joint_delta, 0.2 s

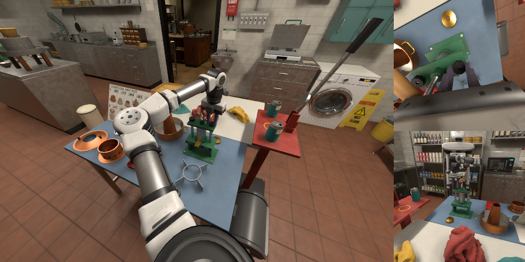R joints -44 103 85 85 77 96 -17, 803 -1 266, 0 -1 -100, -43 -90 1, 28. Torso joints 597. Base. Head 7 41. Camera 254 10 676, 75 9 -66, 12 -99 0

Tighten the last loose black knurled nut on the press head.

R502484483500518513821489 B500500500
